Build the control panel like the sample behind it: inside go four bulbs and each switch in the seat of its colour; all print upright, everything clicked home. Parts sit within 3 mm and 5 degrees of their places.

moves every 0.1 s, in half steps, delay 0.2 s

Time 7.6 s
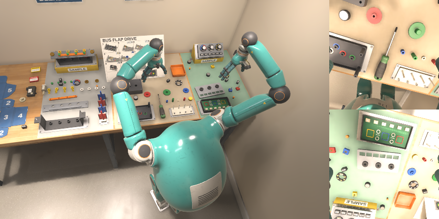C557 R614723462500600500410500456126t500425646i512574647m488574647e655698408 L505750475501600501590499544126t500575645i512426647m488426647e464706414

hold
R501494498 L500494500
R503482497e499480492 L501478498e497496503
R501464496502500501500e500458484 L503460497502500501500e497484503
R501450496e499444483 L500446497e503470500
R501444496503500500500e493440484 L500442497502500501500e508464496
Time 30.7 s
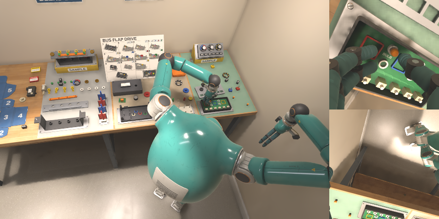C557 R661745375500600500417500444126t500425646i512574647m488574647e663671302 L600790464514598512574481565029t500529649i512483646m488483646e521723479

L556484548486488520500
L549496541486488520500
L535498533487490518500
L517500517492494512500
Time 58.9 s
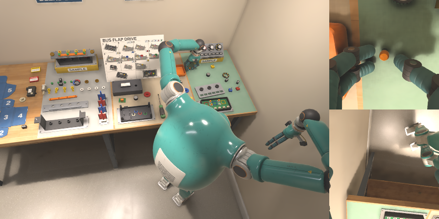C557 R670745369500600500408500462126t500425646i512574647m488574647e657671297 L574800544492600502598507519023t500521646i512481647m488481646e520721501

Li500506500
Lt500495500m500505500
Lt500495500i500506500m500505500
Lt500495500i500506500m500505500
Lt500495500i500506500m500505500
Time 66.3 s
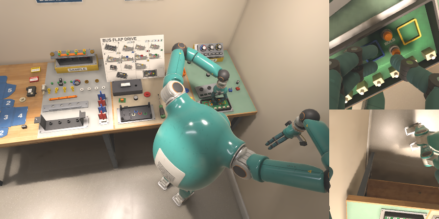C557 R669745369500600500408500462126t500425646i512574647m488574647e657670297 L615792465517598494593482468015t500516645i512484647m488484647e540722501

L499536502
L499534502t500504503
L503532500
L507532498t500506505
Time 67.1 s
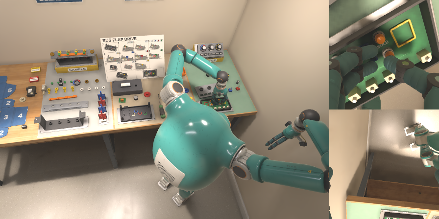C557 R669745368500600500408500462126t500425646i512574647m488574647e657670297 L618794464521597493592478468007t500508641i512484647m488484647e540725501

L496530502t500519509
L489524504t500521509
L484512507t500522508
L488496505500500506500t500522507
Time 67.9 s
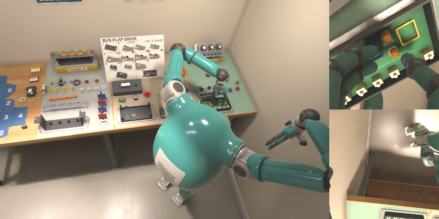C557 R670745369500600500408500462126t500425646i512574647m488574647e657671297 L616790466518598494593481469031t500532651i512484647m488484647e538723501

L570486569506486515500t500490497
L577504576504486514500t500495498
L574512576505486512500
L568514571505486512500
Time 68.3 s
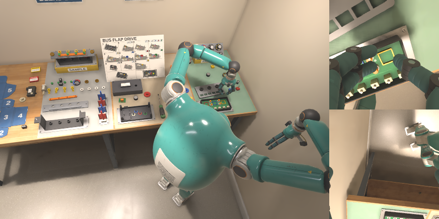C557 R670745369500600500408500462126t500425646i512574647m488574647e657671297 L628783478508600499597492478019t500519647i512483647m488484647e549717499

L564512564505486512500
L551510551504486514500
L537506537505488512500
L520504520505492507500
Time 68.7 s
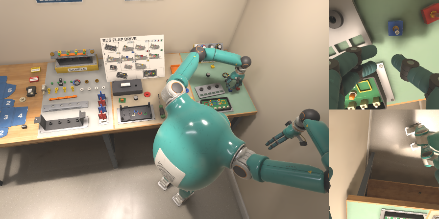C557 R670745369500600500408500462126t500425646i512574647m488574647e657671297 L642785493498600501599502488018t500518646i512483647m488484647e567720493

hold
hold
hold
hold
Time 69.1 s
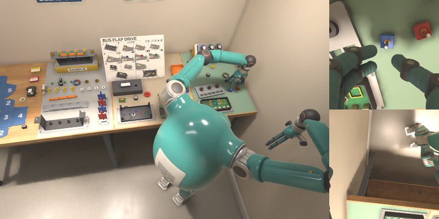C557 R670745369500600500408500462126t500425646i512574647m488574647e657671297 L646785496493600503600507493018t500518646i512483647m488484647e575721488

hold
hold
L500504500
hold
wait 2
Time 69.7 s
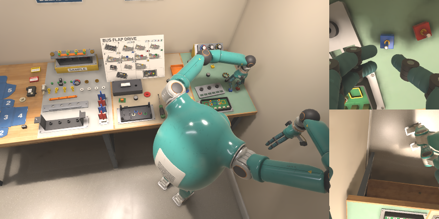C557 R670745369500600500408500462126t500425646i512574647m488574647e657671297 L646785496494600503600506493018t500518646i512483647m488484647e575721488

L501514498
L503530497499500502500
L501540498
L503540500
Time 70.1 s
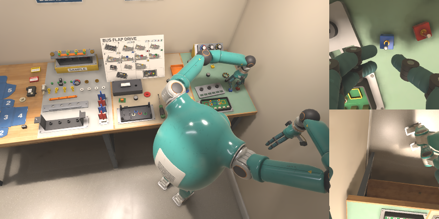C557 R670745369500600500408500462126t500425646i512574647m488574647e657671297 L646787496494600503600506493018t500518646i512483647m488484647e575721488

L500534500
L498526499
L500516500
hold
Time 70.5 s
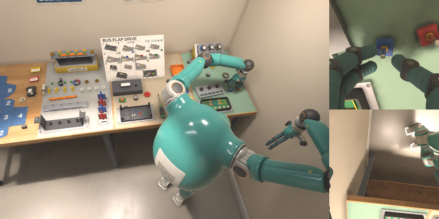C557 R670745369500600500408500462126t500425646i512574647m488574647e657671297 L646795496493600503600507493018t500518646i512483647m488484647e577726486

hold
Lt500496500i500505500m500505500
Lt500495500i500506500m500506500
Lt500495500i500506500m500506500
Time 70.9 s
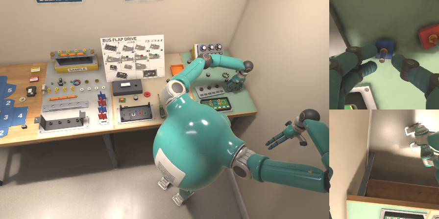C557 R670745369500600500408500462126t500425646i512574647m488574647e657671297 L646797496493600503600507493017t500518646i512483647m488484647e577727486

Lt500495500i500506500m500506500
Lt500495500i500506500m500506500
Lt500495500i500506500m500506500
Lt500495500
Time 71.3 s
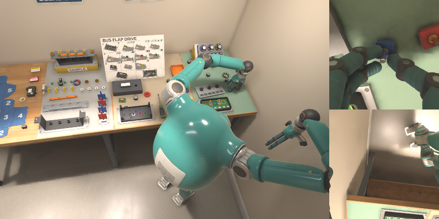C557 R670745369500600500408500462126t500425646i512574647m488574647e657671297 L646797496493600503600507493004t500511646i512490647m488491647e577727486

Lt500498499i500503499m500502499
Lt500495497i500505497m500503498
Lt500493496i500508496m500505497
Li500508496
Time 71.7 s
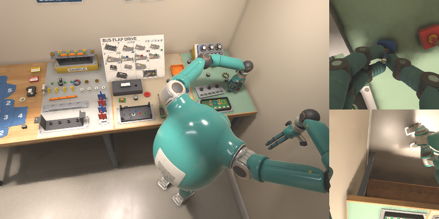C557 R670745369500600500408500462126t500425646i512574647m488574647e657671297 L646796496493600503600507493000t500509646i512493648m488496647e577727486

Lt500493497i500509496m500504498
Lt500494498i500508497m500503499
Lt500497499i500505498m500501500
L500498500t500498499m500499500
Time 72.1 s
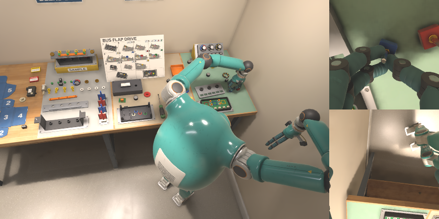C557 R670745369500600500408500462126t500425646i512574647m488574647e657671297 L646797496493600503600507493000t500508645i512493647m488498645e577727486

hold
hold
hold
L500488500
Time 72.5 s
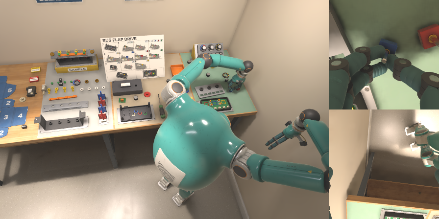C557 R670745369500600500408500462126t500425646i512574647m488574647e657671297 L646796496493600503600507493000t500508645i512493647m488497645e577727486

L500474500
L500460500
L497450497
L482442487499490504500
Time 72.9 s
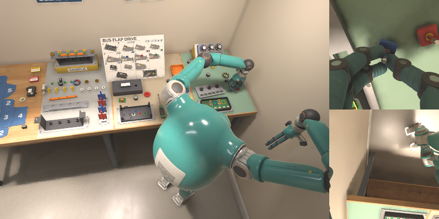C557 R670745369500600500408500462126t500425646i512574647m488574647e657671297 L646793496493600503600507493000t500508645i512493647m488497645e577725487

L463444476498480509500
L444458461497476510500
L428474449495476512500m500501500
L420488443494474510500t500496499i500506498m500502500
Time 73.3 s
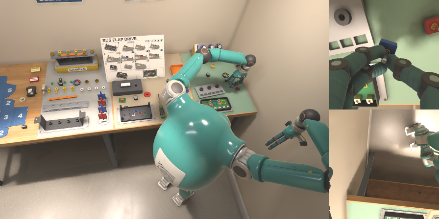C557 R670745369500600500408500462126t500425646i512574647m488574647e657671297 L641781492489599501599511503000t500508645i512493647m488497645e573719489

L420494440494474510500t500495498i500506497
L424502435494476510500t500494498i500507497m500503499e452492520
L433510433494476510500t500493497i500508497
L454526437492474509500i500508496m500504498
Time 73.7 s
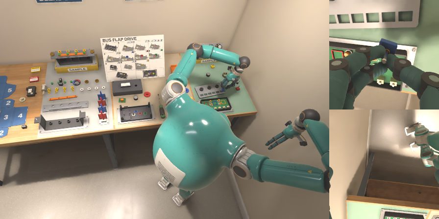C557 R670745369500600500408500462126t500425646i512574647m488574647e657671297 L624778479483598495596518520000t500508645i512493647m488498646e562716495

L474540444491474511500t500493497
L484538457491476511500t500494498i500508497m500503499
L488528471494478508500t500497499i500506498m500501500
L492516485495486503500i500505498m500499500
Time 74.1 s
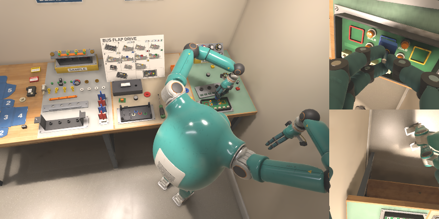C557 R670745369500600500408500462126t500425646i512574647m488574647e657671297 L615784466477596486589526537000t500508645i512493647m488499645e557718497

hold
hold
Lm500501500
L500504500
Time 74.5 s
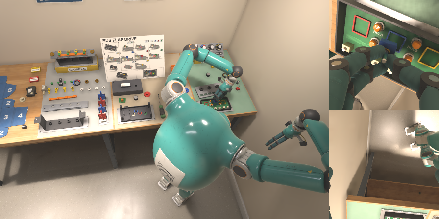C557 R670745369500600500408500462126t500425646i512574647m488574647e657671297 L613787464477595481585529543000t500508645i512493647m488497645e556720497

L500514500498500499500
L502524501497502497500
L503522505497502497500
L508512509
L508506512
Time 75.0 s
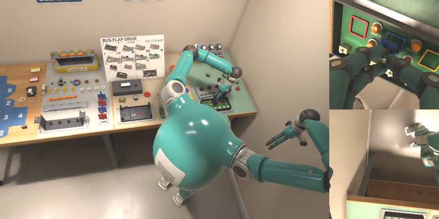C557 R670745369500600500408500462126t500425646i512574647m488574647e657671297 L613790464477595480586529542000t500508645i512493647m488498646e556722497

L507506511501500498500
L502506501509500492500
L497504495519500487500
L494504492523500485500i500506498
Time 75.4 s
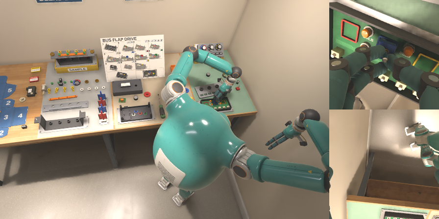C557 R670745369500600500408500462126t500425646i512574647m488574647e657671297 L615792466478595480586529542000t500508645i512493647m488498646e557723497

L493506489523500485500i500507497
L494506492516500487500t500496498m500502499
L495504493508500494500t500495498i500508497
L497502495504500498500i500508497m500503499
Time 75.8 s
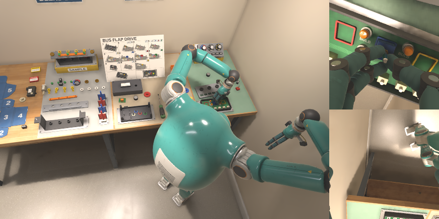C557 R670745368500600500408500462126t500425646i512574647m488574647e657671297 L614793464488599495588513545000t500508645i512493647m488498646e554721498

Lt500494497i500509496m500503498
Lt500493497m500504498
hold
L500502500t500497499i500506498m500501500
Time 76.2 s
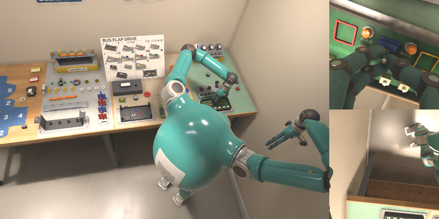C557 R670745369500600500408500462126t500425646i512574647m488574647e657671297 L613793463491600499588508546000t500507645i512493647m488498645e554720498

L500510500t500498499m500499500
L500520500
L499528502t500497499i500507497m500501499
L497534500t500495498m500503499
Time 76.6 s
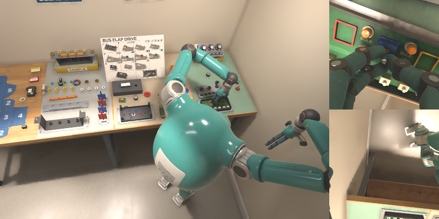C557 R670745369500600500408500462126t500425646i512574647m488574647e657671297 L613793463491600499589508546000t500507645i512493647m488498645e554720498

hold
L496532499t500495499i500509498m500504499
Lt500494498i500510497
Lm500504498
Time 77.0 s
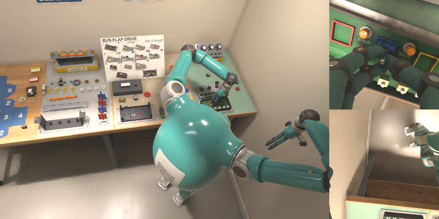C557 R669745368500600500408500462126t500425646i512574647m488574647e657670297 L614794464492600500588507546000t500505643i512491646m488497645e554721498

L496530499
L496522499t500495499
L496510499
L496500499
L496492499
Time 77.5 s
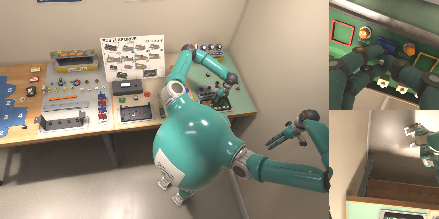C557 R670745368500600500408500462126t500425646i512574647m488574647e657670297 L614794464491600499588508546000t500505643i512491646m488498645e554721498

L498492499i500509497
Lt500494497i500507498m500503499
Lt500492496
Li500508497m500503499
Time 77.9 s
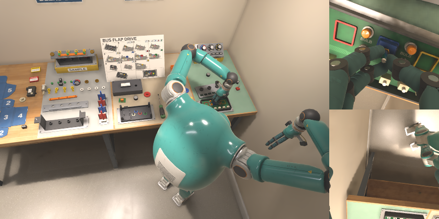C557 R670745369500600500408500462126t500425646i512574647m488574647e657671297 L613793463491600499589509546000t500507645i512493647m488498645e554721498

Lt500494497i500506497
Lt500498499i500502499m500501499
Lt500501500i500499500m500499500
Lt500503500i500498500m500498500
Lt500504500i500497500m500496500
Lt500504500i500496499m500495500
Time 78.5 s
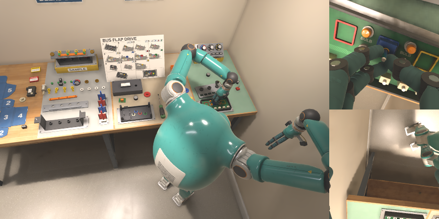C557 R670745369500600500408500462126t500425646i512574647m488574647e657671297 L613793463491600499589508546000t500508645i512491648m488498645e554720498

Lt500508500i500493499m500490501
Lt500505500i500495499m500490501
hold
hold
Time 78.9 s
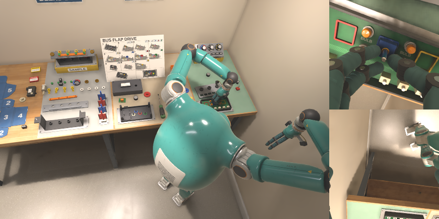C557 R670745369500600500408500462126t500425646i512574647m488574647e657671297 L613793463491600499589508546009t500514645i512486647m488491646e554720498

L500498500t500501500
L500484500
L502468501500502500500
L506452505500510500500e501468498
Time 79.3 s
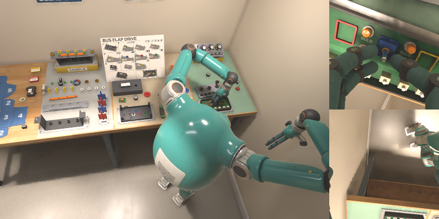C557 R670745369500600500408500462126t500425646i512574647m488574647e657671297 L613792463491600499589509546015t500516645i512484647m488485646e554720498

L517446514500518500500t500502500i500499500m500498500e507466495
L544458535500524500500e521480491
L568478553498530499500i500499500e539496485
L579496562499532502500
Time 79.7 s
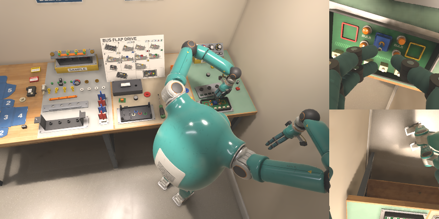C557 R670745369500600500408500462126t500425646i512574647m488574647e657671297 L616782466491600500592508537017t500517645i512484647m488484646e554714498

L580504563500530500500
L582512561501530498500
L580516563500532497500
L580518563500532497500
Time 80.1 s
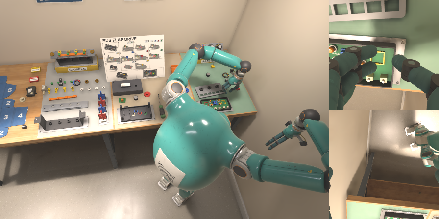C557 R670745369500600500408500462126t500425646i512574647m488574647e657671297 L633781479491600501598509515018t500518645i512483647m488483646e564715494

L580518563501530498500
L574516555501530498500
L563512546501528498500
L549508539503528497500
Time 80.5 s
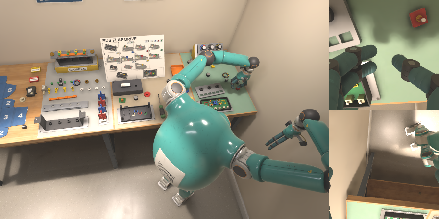C557 R670745369500600500408500462126t500425646i512574647m488574647e657671297 L650784492492600502599508493018t500518645i512483647m488483646e579720485

L538504529503528497500
L526502519501522498500
L514500509501512498500
hold
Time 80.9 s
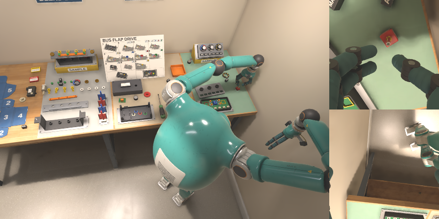C557 R670745369500600500408500462126t500425646i512574647m488574647e657670297 L660785500493600504596507473018t500518645i512483647m488483646e593723471

hold
hold
hold
L500516500
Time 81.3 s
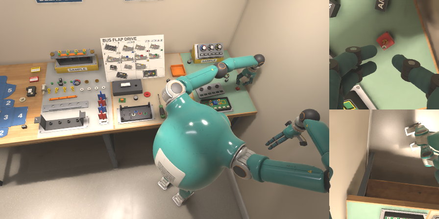C557 R670745369500600500408500462126t500425646i512574647m488574647e657671297 L660785501494600505595507469018t500518645i512483647m488483646e596723466

L497530500
L497538500
L499538502
L500536500
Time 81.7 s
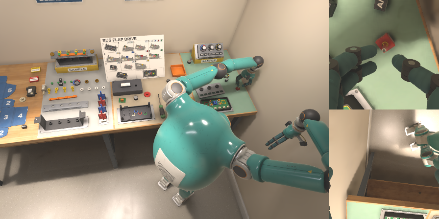C557 R670745369500600500408500462126t500425646i512574647m488574647e657671297 L660789501494600505595507469018t500518645i512483647m488483646e596725467

L500526497
L500514500
hold
hold
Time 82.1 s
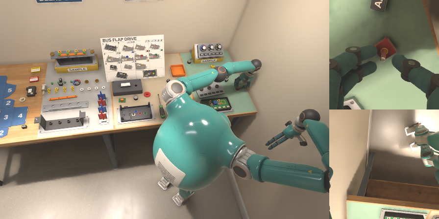C557 R670745369500600500408500462126t500425646i512574647m488574647e657671297 L660796501494600505595507470018t500518645i512483647m488483646e597729464

Lt500497500i500504500m500503500
Lt500496500i500505500m500504500
Li500505500m500504500
Lt500496500i500505500m500504500
Lt500496500i500505500m500504500
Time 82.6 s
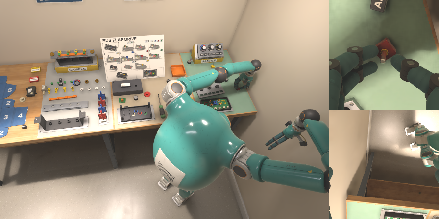C557 R670745369500600500408500462126t500425646i512574647m488574647e657671297 L660796501494600505595507470014t500516645i512486647m488485646e598730463

Li500505500m500504500
Lt500496500i500505500m500504500
Lt500496501i500505500m500504501
Lm500504500
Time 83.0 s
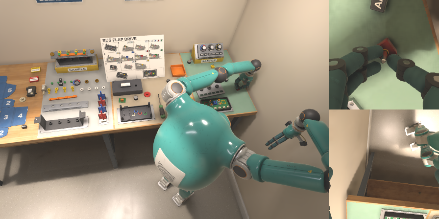C557 R670745369500600500408500462126t500425646i512574647m488574647e657671297 L660796501494600505595507470005t500512645i512491647m488490646e598730463

Lt500499500i500502499m500501500
Lt500496497i500505497m500502498
Lt500493496i500507497m500504498
Lt500492496i500508497m500504498
